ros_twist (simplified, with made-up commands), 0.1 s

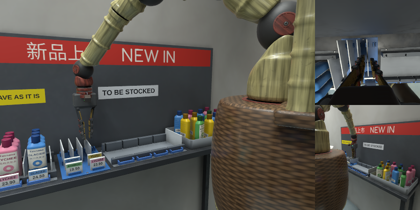R 737 132 98, 0 0 -100, -42 -91 0, 18. Base. Camera -35 662 368, 58 -80 -16, -81 -59 0

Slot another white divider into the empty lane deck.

twist: {linear: {x: -0.009, y: 0.002, z: -0.088}, angular: {x: 0.00, y: 0.00, z: 0.00}}
gripper: {position: 0.018}
cmd_vel: {linear: {x: 0.000, y: 0.000}, angular: {z: 0.00}}
